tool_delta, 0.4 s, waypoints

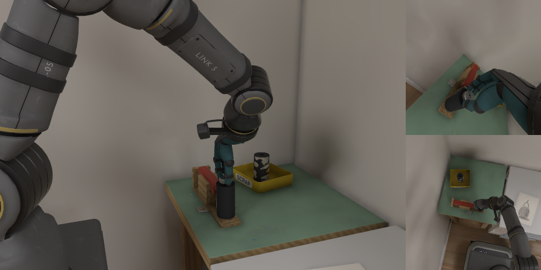R 39 289 699, 0 100 0, -20 0 98, 18, tips 12 22 104, 20 53 105, 6 53 105. Base. Camera 388, -1 28 96, 100 2 0

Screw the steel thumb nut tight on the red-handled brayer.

R501498500500500595485t503514496i499494498m500494498 B500500500
